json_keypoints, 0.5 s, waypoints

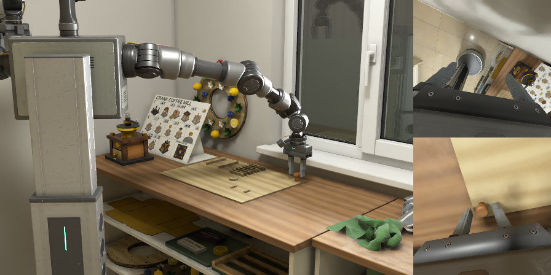R 271 -826 43, 0 0 -100, 75 66 0, 46. L 408 307 518, -1 0 -100, 79 -61 -1, 110. Base. Camera -1752 -443 666, 97 -1 -23, -1 -100 -1
{"right": {"points": [270.9, -825.6, 163.2, 246.2, -847.1, 43.2, 295.5, -803.9, 43.2]}, "left": {"points": [409.1, 307.0, 638.3, 459.7, 267.5, 517.9, 357.1, 347.3, 518.8]}, "base": [0.0, 0.0, 0.000]}

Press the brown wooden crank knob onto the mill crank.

{"right": {"points": [270.3, -825.9, 155.4, 245.8, -847.7, 35.4, 295.1, -804.5, 35.3]}, "left": {"points": [409.5, 307.1, 638.2, 460.0, 267.5, 517.7, 357.4, 347.4, 518.7]}}
